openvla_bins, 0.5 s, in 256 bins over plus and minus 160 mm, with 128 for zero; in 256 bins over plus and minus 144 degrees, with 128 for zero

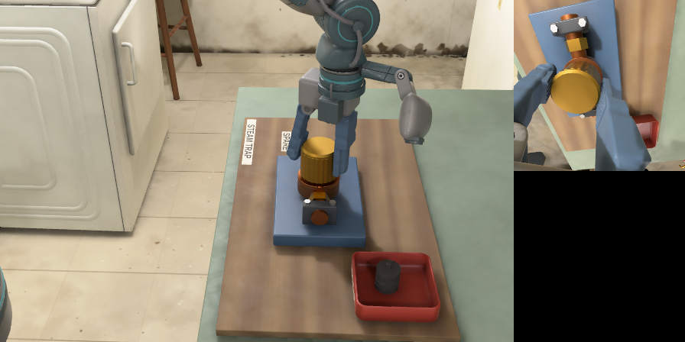R 125 -10 1052, 2 82 58, 87 27 -41, 61. Base. Camera 691, -2 -82 -57

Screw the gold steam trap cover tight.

131 128 129 128 124 126 215 128 128 128
